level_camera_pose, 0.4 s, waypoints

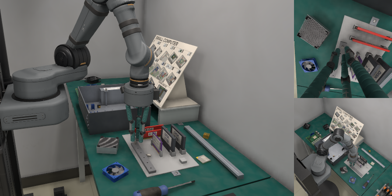R -13 445 777, 1 100 0, 14 0 99, 18. Base. Camera 491, 2 35 94, 100 -5 0
R497611444501600500514500599018 B500500500

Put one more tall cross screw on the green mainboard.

R496616445501600500514500599018
